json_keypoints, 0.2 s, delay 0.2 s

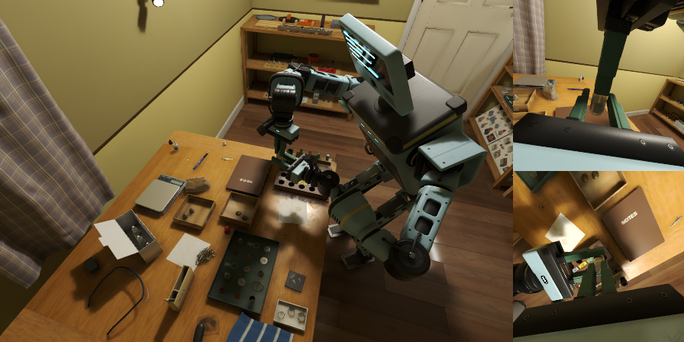R 551 6 210, 0 0 -100, 58 -81 0, 10. L 554 2 180, 59 -81 0, -81 -59 -2, 33. Base. Camera 806 665 843, -17 -67 -72, -97 25 0
{"right": {"points": [550.7, 6.1, 330.3, 541.7, 18.3, 210.3, 559.4, -6.3, 210.3]}, "left": {"points": [483.1, 98.6, 179.6, 532.3, -13.9, 179.1, 574.9, 17.0, 180.3]}, "base": [0.0, 0.0, 0.000]}

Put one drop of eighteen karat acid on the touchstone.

{"right": {"points": [550.7, 6.0, 330.5, 542.5, 17.2, 210.5, 558.6, -5.2, 210.5]}, "left": {"points": [487.9, 91.2, 179.6, 537.2, -21.2, 178.9, 579.8, 9.7, 180.1]}, "base": [-0.1, -0.1, 0.000]}
